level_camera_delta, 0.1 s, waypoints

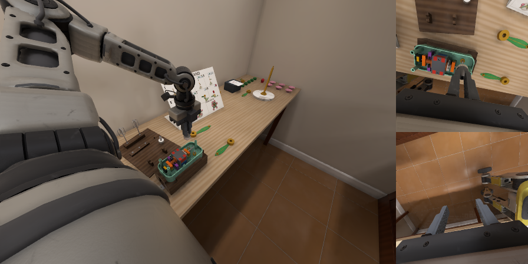R 346 205 -22, 0 100 0, -71 0 -71, 60. L -45 355 395, -1 100 0, 70 0 72, 10. Base. Head 45 42. Camera 550, 0 67 74, 100 0 0

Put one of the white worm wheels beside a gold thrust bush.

R500500499500500500500 L500532500500500499490 E499500
